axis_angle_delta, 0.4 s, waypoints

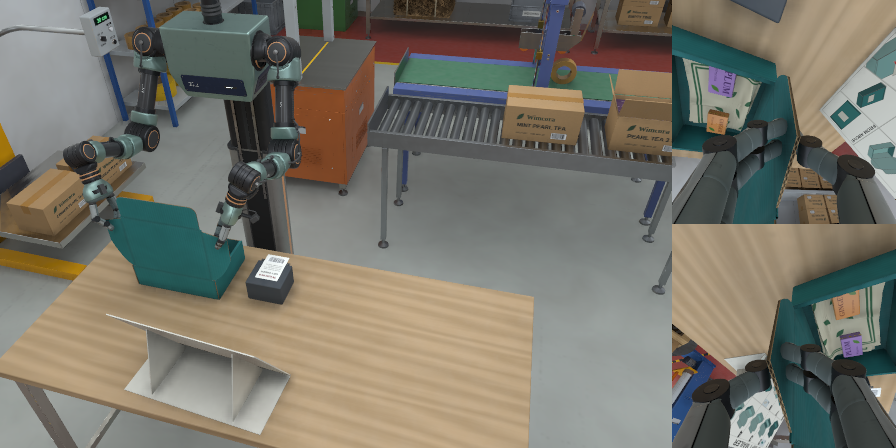R 578 -182 239, 26 38 -89, -93 35 -12, 0, tips 0 -10 145, 12 4 145, -12 7 147. L 580 182 239, 25 -38 -89, 93 34 11, 0, tips 0 9 145, 12 -4 146, -12 -7 147. Base. Camera 1692 905 1297, -75 -24 -62, -28 96 -4

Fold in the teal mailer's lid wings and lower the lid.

right position: -1.8 0.6 -0.1; rotation: 0.24 0.38 -0.89 22.9; thumb: 0.0 1.6 -0.8; index: 0.0 -0.9 -0.4; middle: 0.0 -1.5 -0.8
left position: -1.6 -0.6 0.0; rotation: -0.25 0.38 0.89 22.6; thumb: 0.0 -1.7 -0.9; index: 0.0 1.0 -0.5; middle: 0.0 1.6 -0.8
